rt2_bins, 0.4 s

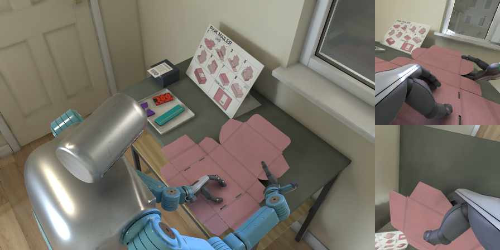R 656 -125 69, 37 92 11, 42 -6 -91, 51, tips 15 14 124, 21 80 126, 4 80 125. L 464 -80 17, 60 -62 -51, -77 -62 -15, 50, tips 19 -15 124, 21 -79 125, 6 -81 125. Base. Camera -59 -551 1173, 41 54 -74, 79 -61 0

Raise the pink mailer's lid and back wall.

0 113 130 147 136 86 143 126 128 128 128 128 128 128 127 128 128 128 128 126 128 128 128 120 125 129 128 128 128 128 127 129 128 128 128 128
